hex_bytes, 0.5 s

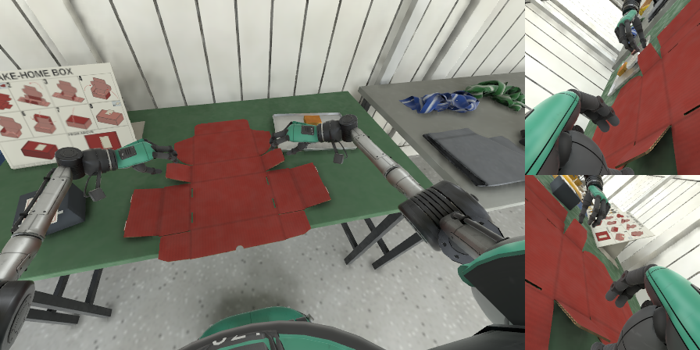R 75 489 524, -48 84 25, -87 -49 -1, 52, tips 15 13 125, 24 80 125, 6 80 125, -10 40 66, -22 39 60. L -302 488 444, 33 84 42, -80 49 -35, 53, tips 15 -13 125, 24 -80 126, 6 -81 125, -10 -40 66, -22 -39 60. Base. Head -11 46. Camera 559, 1 77 64, 100 -2 0

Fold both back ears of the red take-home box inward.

88D9CF89A86583A78C74D80080080080080080080080080080080080080080080089661C89F79983186E73C800800800800800800800800800800800800800800800800800800800800
